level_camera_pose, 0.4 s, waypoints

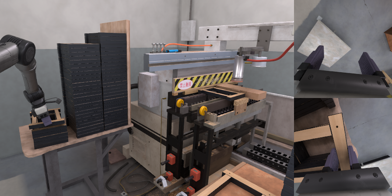R -557 443 1037, 24 96 13, 48 0 -88, 28. L -907 277 684, 11 99 7, 97 -9 -22, 94. Base. Camera 1191, 0 28 96, 100 -1 0
R361611509524596513548500412028 L273569421511599507597491478094 B500500500

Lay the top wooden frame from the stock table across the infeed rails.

R371601497524596513548500412000
